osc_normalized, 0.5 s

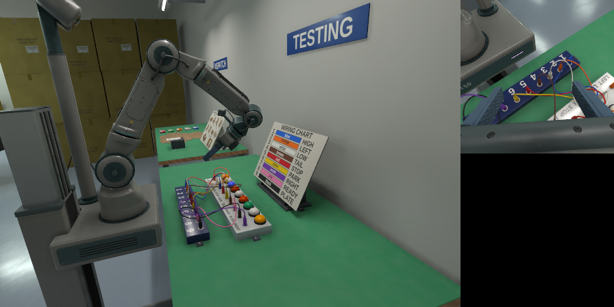R 396 73 243, -64 41 -65, 55 84 0, 97. Base. Camera 196 -852 514, 28 92 -28, 95 -30 -6

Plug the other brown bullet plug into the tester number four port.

[0.005, -0.003, 0.026, 0.007, -0.002, -0.002, -1.00, 0.000, 0.000, 0.000]
